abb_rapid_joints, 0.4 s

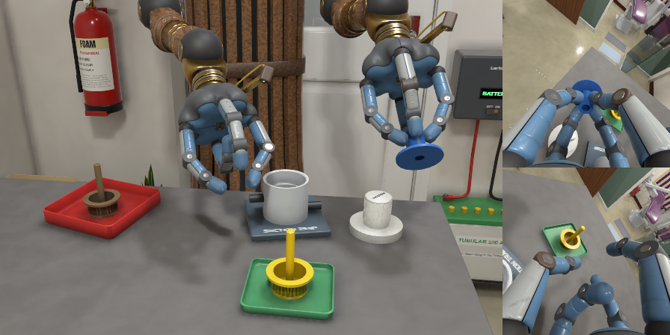R joints 3 2 -18 89 -4 -36 96, 773 -84 135, 81 16 -56, 19 -98 0, 30, tips 0 -25 178, 59 0 179, 0 24 179, 26 0 114. L joints -27 1 23 101 0 -47 166, 774 194 201, 82 -5 -57, 54 -28 80, 18, tips 0 18 179, 19 0 180, 0 -19 180, -19 0 179. Torso joints 631. Camera 1486 -118 470, -91 8 -40, 9 100 -1
T_ROB_R: MoveAbsJ [3.4,2.5,-17.8,89.4,-3.9,-35.7,95.7], vmax, fine, tool0;
T_ROB_R: g_MoveTo 30.1;
T_ROB_R: Set_thumb [0.0,-25.2,178.5];
T_ROB_R: Set_index [59.2,0.0,179.1];
T_ROB_R: Set_middle [0.0,24.5,179.1];
T_ROB_R: Set_ring [26.0,0.0,113.7];
T_ROB_L: MoveAbsJ [-26.9,1.0,23.3,100.7,-0.1,-46.5,165.8], vmax, fine, tool0;
T_ROB_L: g_MoveTo 18.2;
T_ROB_L: Set_thumb [0.0,18.4,179.3];
T_ROB_L: Set_index [19.1,-0.4,179.6];
T_ROB_L: Set_middle [-0.4,-19.3,179.6];
T_ROB_L: Set_ring [-18.8,0.3,178.7];
Set_torso [631.4];

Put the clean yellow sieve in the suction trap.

T_ROB_R: MoveAbsJ [0.6,9.6,-19.5,80.8,-1.2,-33.0,95.3], vmax, fine, tool0;
T_ROB_R: g_MoveTo 30.4;
T_ROB_R: Set_thumb [0.0,-24.6,178.3];
T_ROB_R: Set_index [59.3,0.0,179.1];
T_ROB_R: Set_middle [0.0,25.3,179.1];
T_ROB_R: Set_ring [25.7,0.0,113.8];
T_ROB_L: MoveAbsJ [-26.9,0.9,23.2,100.9,-0.1,-46.5,165.8], vmax, fine, tool0;
T_ROB_L: g_MoveTo 3.2;
T_ROB_L: Set_thumb [1.0,8.3,174.4];
T_ROB_L: Set_index [4.0,-0.6,172.0];
T_ROB_L: Set_middle [0.7,-3.8,171.5];
T_ROB_L: Set_ring [-8.6,1.2,173.5];
